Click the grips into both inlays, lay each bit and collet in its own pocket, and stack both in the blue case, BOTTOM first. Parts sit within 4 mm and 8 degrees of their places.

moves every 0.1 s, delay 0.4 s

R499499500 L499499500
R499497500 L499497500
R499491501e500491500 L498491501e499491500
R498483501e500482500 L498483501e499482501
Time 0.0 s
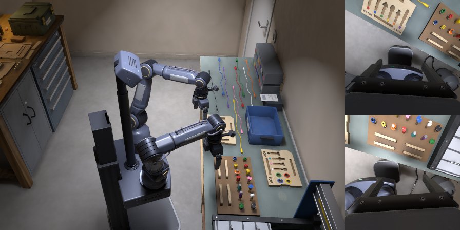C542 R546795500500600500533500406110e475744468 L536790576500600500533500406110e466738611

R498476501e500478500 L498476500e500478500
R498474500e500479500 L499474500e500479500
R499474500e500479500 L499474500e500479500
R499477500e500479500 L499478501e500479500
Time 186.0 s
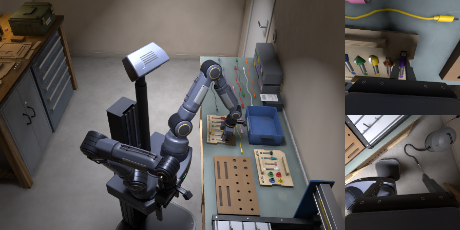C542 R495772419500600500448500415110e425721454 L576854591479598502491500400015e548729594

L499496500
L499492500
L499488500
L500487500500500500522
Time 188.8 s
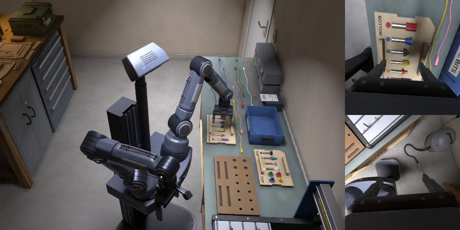C542 R495772419500600500448500415110e425721454 L576842616500600500600500491090e534722592

L499507500
L499515500e510507508
L499521500
L499523500
L499518500
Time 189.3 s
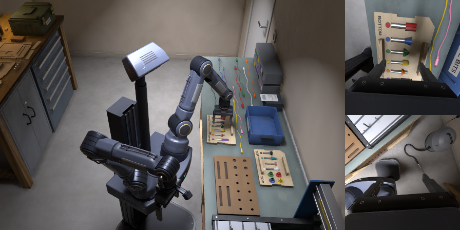C542 R495772419500600500448500415110e425721454 L576843616500600500600500491090e535722592

L499510500500500500519
hold
L500500500
hold
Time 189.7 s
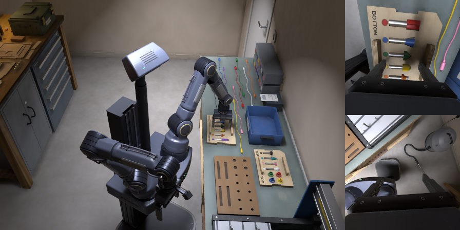C542 R495772419500600500448500415110e425721454 L576852616500600500600500491090e540726595

hold
hold
hold
hold
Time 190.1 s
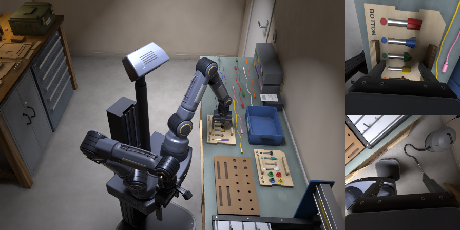C542 R495772419500600500448500415110e425721454 L576854616500600500600500491098e542727596

hold
L500497500
L500494500
L502487500
L505478500
L510470500
L515465500
L521460500500500499500
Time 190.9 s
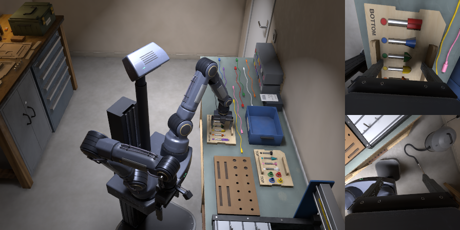C542 R495772420500600500448500415110e425721454 L576853616499600500600501491105e542727596

L526457500
L531459500501500498500
L535463500
L537468501
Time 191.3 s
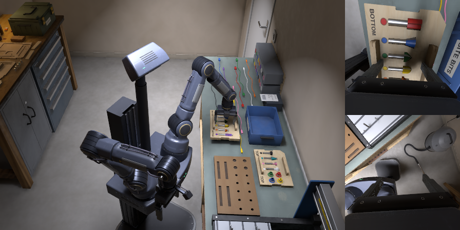C542 R495772419500600500448500415110e425721454 L582841616499600500600501491105e537723593

L536475501500500499500
L537479500501500498500
L537482500
L535484500
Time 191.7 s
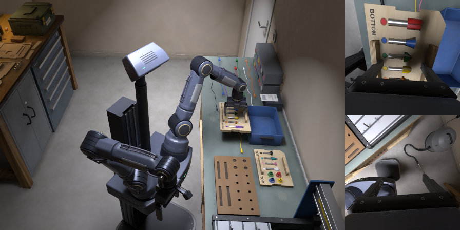C542 R495772419500600500448500415110e425721454 L596825616501600501600499491105e535722591

L536484501501500498500
L537486500
L536490500
L536495500501500498500e525520504
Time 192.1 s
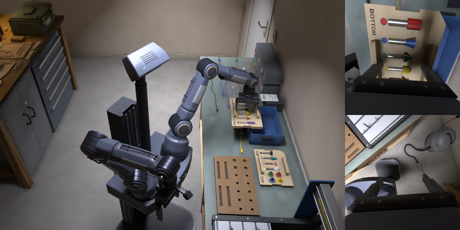C542 R495772419500600500448500415110e425721454 L612818616502600501600498491105e543725592

L533500500
L528505501
L524509501
L517511500500500498500
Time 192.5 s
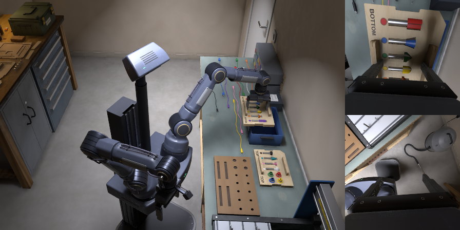C542 R495772419500600500448500415110e425721454 L629814617503600502600497491105e554732593

L512509500
L506507500
L502505500
L500503500
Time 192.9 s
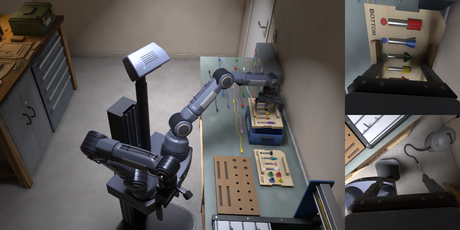C542 R495772419500600500448500415110e425722454 L641819617504600503600496492105e564742594

L499499500
L498497500
hold
hold
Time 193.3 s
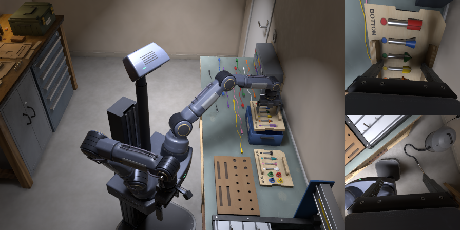C542 R495772419500600500448500415110e425722454 L644824617505600503600495492105e568746594

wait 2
L498499499501500500500
L497503499
L497505499
L498504500500501499500
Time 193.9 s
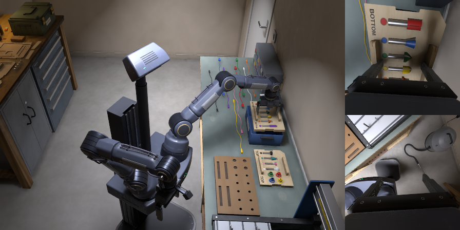C542 R495772419500600500448500415110e425722454 L644825617505600503600495492105e568746594

L497501498
L495499496
L494496495
L493496496
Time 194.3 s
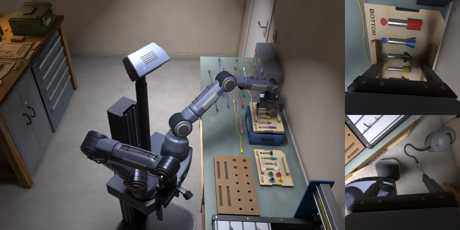C542 R495772419500600500448500415110e425722454 L644828617505600504600495491105e569746594

L496497498500500501500
L498500498499500502500
L499503499498500502500
L500505500498500503500
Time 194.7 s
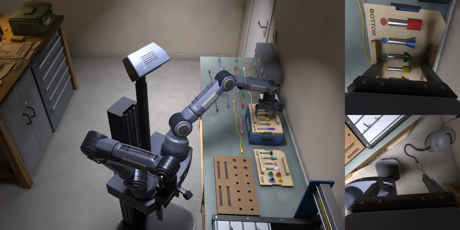C542 R495772419500600500448500415110e425722454 L642829616506600504599495491105e568745594

L500505501499500503500
L500503501500500502500
hold
L499497500
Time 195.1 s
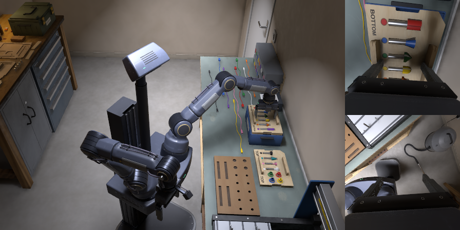C542 R495772420500600500448500415110e425722454 L642831615503600501600497491105e569746594

hold
hold
hold
L499501500
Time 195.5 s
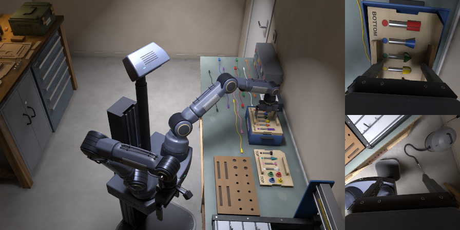C542 R495772419500600500448500415110e425722454 L643833616500600499600500490105e571750595

L500506500
L500514500
L499519500
L498523500
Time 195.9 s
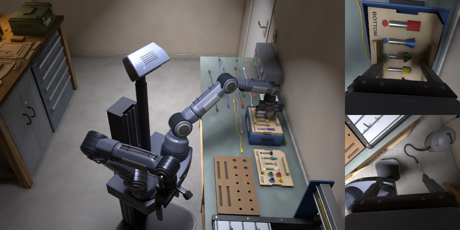C542 R495772419500600500448500415110e425722454 L643834616500600499600500490105e571750595

L498522501
L499519500
L499515499
L499508499
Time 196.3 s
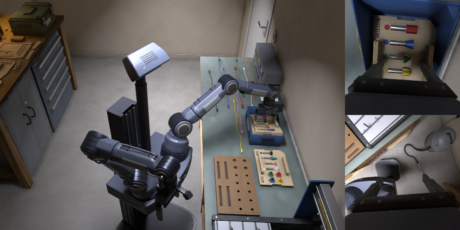C542 R495772419500600500448500415110e425722454 L643842616500600499600499491104e573753596

L498504499
L498501499
L498500500498500500488
hold
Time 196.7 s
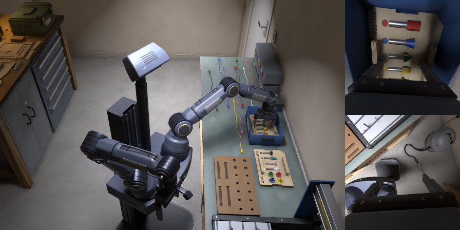C542 R495772419500600500448500415110e425722454 L643851616500600501600500491104e575757596

L498500500499500500500
hold
hold
L499499499
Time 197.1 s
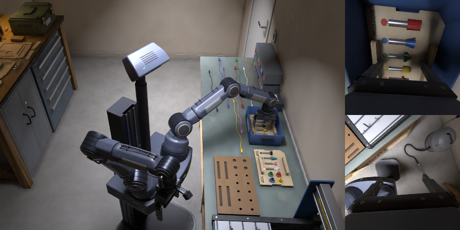C542 R495772419500600500448500415110e425722454 L643852616500600501600500491105e576758596

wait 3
L499495500
L499490499500500500497
L499481494
L499474487
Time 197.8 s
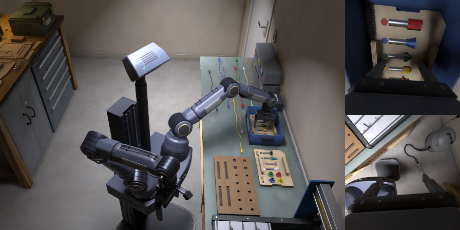C542 R495772419500600500448500415110e425722454 L643852616500600500600500491092e576758596

L498467475
L498465462500499500500
L497470450
L497477439e493480479
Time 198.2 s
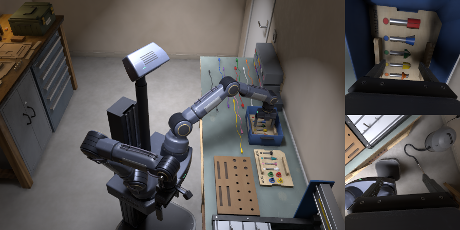C542 R495772419500600500448500415110e425722454 L643847614500600500600500491090e575756595

L497485433e496486478
L497492432500499500500e500491476
L497496432
L497498434
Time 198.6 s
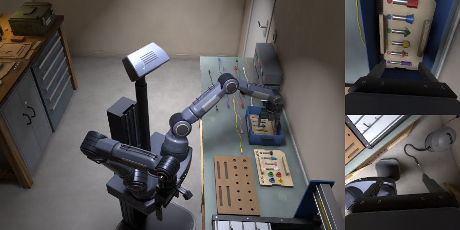C542 R495772419500600500448500415110e425722454 L642834596500600500600500492089e571746588

L497503436499499500500
L497509440
L498515451
L499519463500500500500
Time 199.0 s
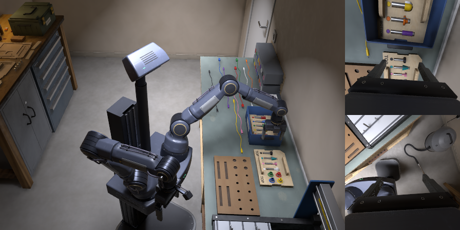C542 R495772419500600500448500415110e425721454 L642831566500600501600500493089e570741578

L499517479
L499514489
L499510496
L499506500
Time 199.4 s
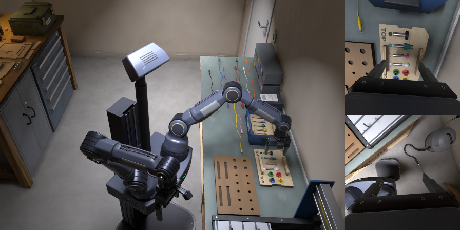C542 R495772419500600500448500415110e425722454 L641836542500600500600500494089e573743566

L499502501
hold
hold
hold
